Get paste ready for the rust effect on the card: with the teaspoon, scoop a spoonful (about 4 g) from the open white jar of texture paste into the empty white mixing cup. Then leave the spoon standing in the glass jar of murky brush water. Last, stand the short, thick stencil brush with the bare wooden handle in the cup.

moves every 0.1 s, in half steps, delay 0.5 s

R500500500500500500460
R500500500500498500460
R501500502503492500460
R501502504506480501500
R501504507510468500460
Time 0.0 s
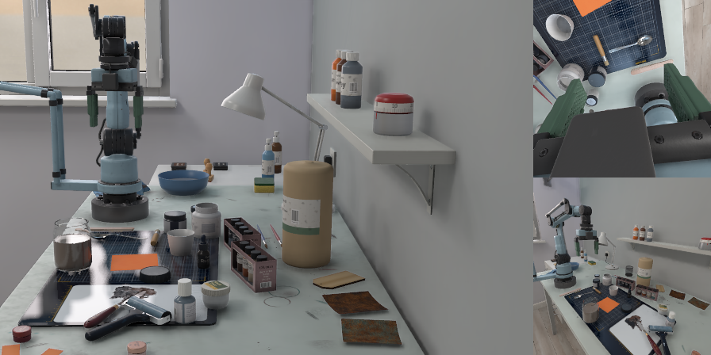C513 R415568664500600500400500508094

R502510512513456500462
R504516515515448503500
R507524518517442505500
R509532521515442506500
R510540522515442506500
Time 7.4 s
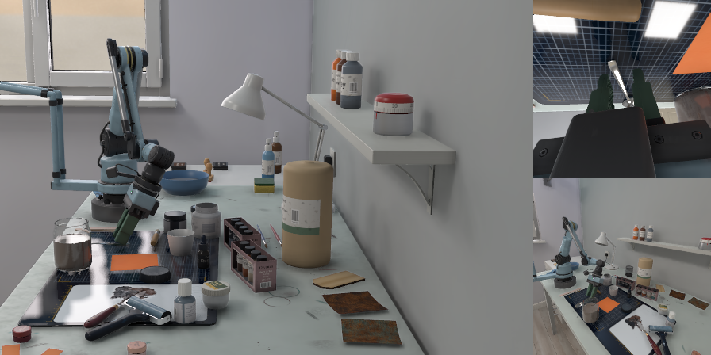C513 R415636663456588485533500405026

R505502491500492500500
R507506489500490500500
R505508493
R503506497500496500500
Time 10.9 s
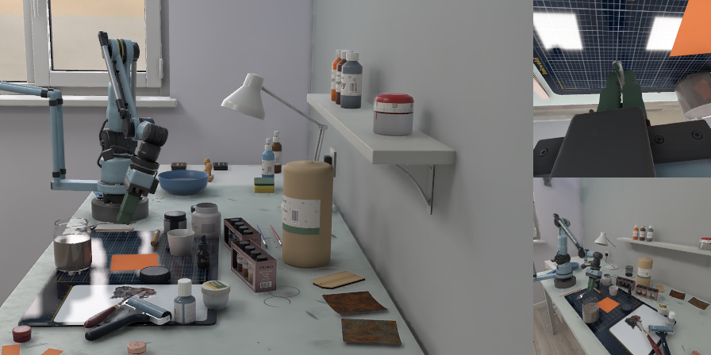C513 R420621667471595492524500403008

R588458530500524464500
R585464526498524466500
R582468526497524464500
R581470525496524463500
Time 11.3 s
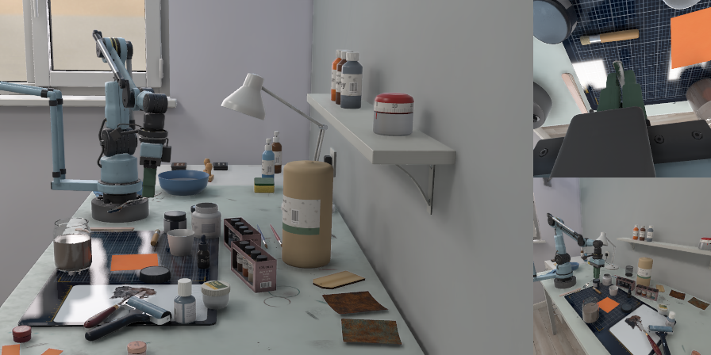C513 R436608673497600500506500400008

R580472523493526462500
R577476520492528461500
R567482516489528460500
R554486513487526462500
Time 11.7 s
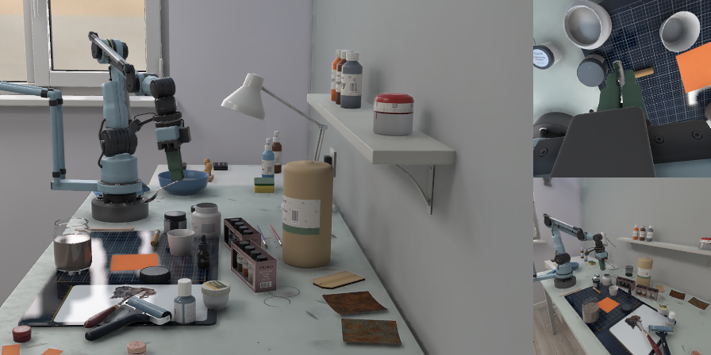C513 R453600678520598497488499401008

R536490510490520472500
R519494505495512484500
R508498501497504493500
hold
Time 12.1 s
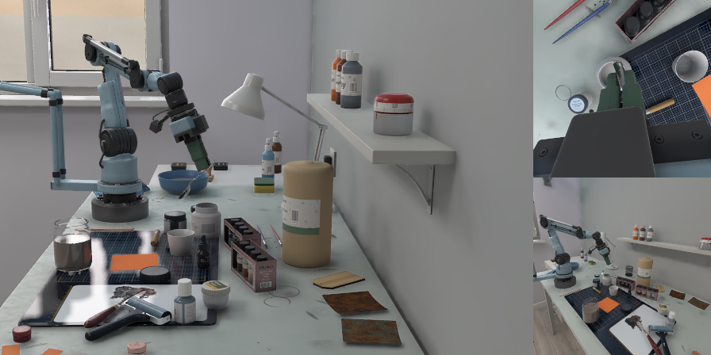C513 R469595683544589486470500405008

hold
hold
R499510498
R497524500499500498500
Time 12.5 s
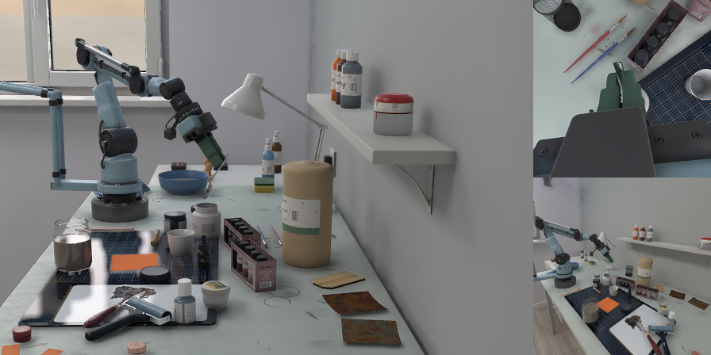C513 R475593685556579475458501409008

R497542500
R497554500497502497500
R497556500
R497552500499500498500
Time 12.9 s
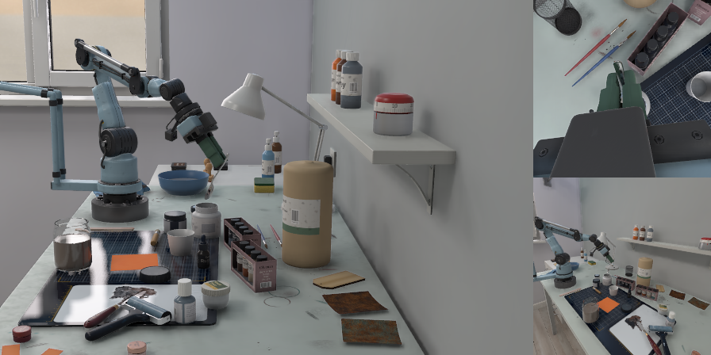C513 R475594684556579475459500409008

R499544498501500502500
R502536499505500509500
R504526499509500521500
R504518499513500528500
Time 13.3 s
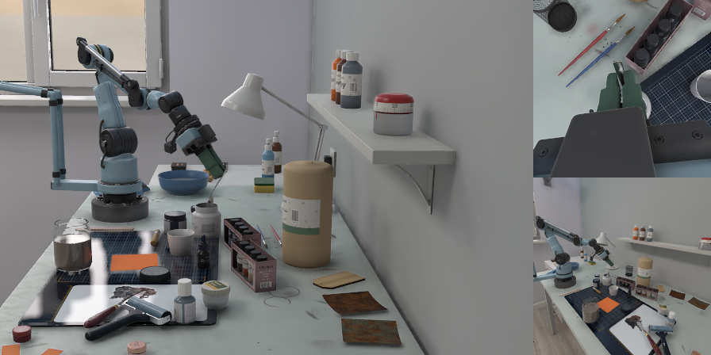C513 R475603684558577473458500409008

R503516497516500533500
R503516497518500535500
R509510495516500536500
R515504493516500536500
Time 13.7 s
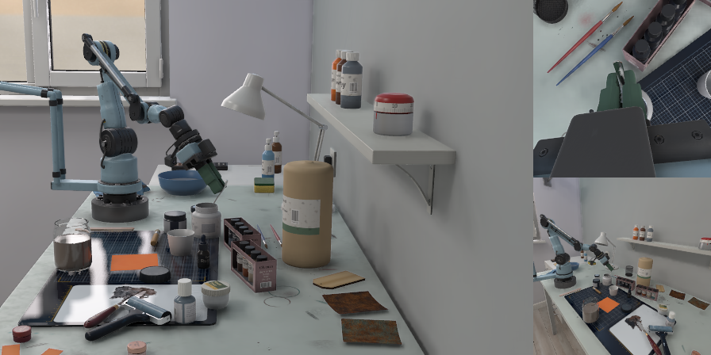C513 R475611684553581475458500409008

R521498491516500536500
R525494490516500533500
R525488490515500532500
R524482488514500530500
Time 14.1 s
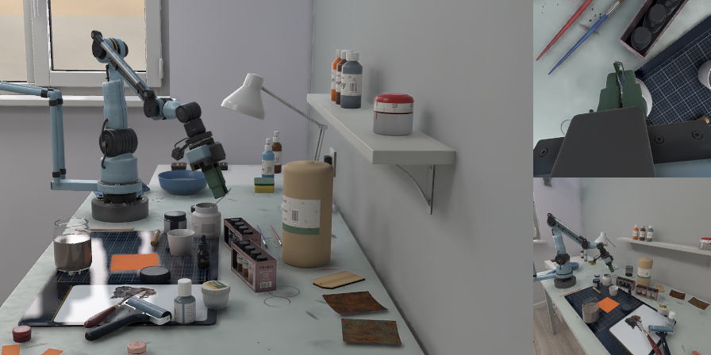C513 R476614684532593485458500409008

R521474491512500524500
R517470492508500517500
R510472497504500512500
R506478498503500507500
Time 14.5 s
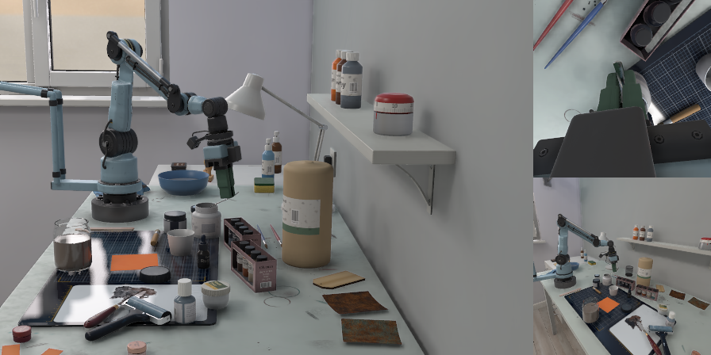C513 R481613682509599496458500409008

hold
hold
R500500500
hold
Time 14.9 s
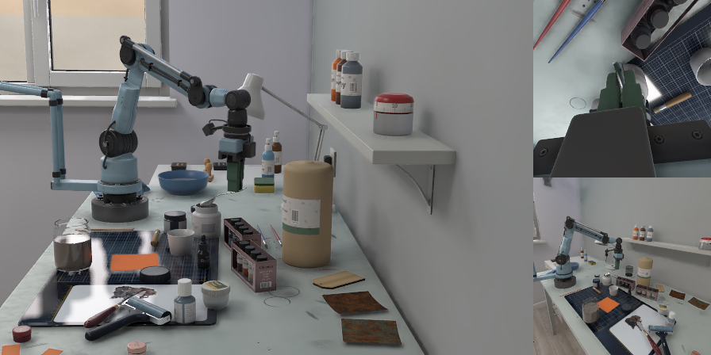C513 R484607680495600502458500409008

hold
hold
hold
hold
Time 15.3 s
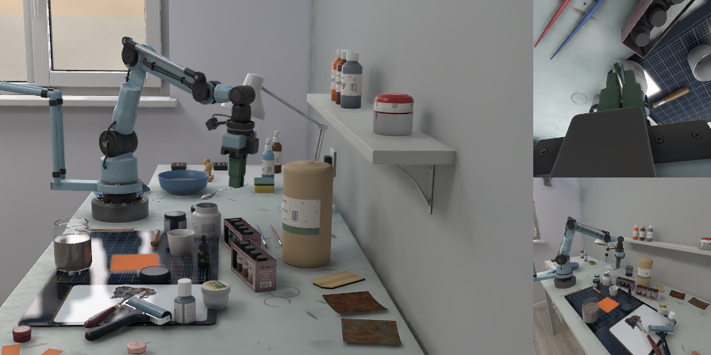C513 R484606680494600503458500409008

hold
R499500496500496500500
R497500490500490500500
R493500475499482498500
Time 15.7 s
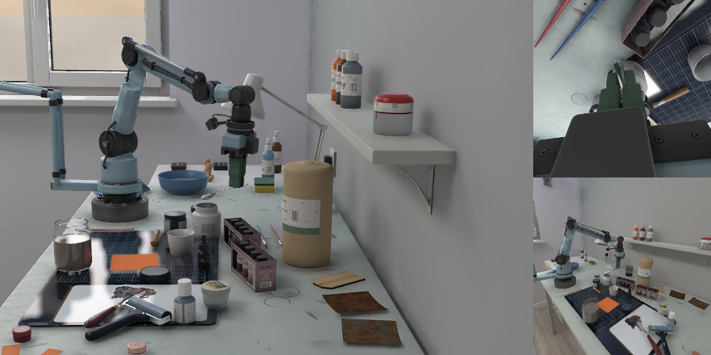C513 R484606680494600503458500409008

R488500463498476494500
R484502451498472494500
R480504447498472494500
R478506441499474496500
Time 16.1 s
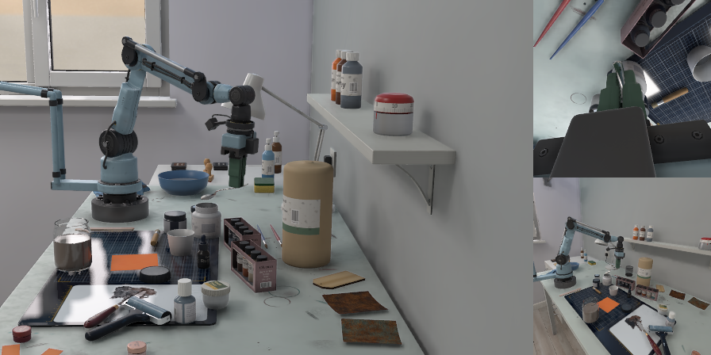C513 R484606679494600503461500408008

R477508439499476496500
R478510441499476496500
R478512443498474494500
R478510451498472488500
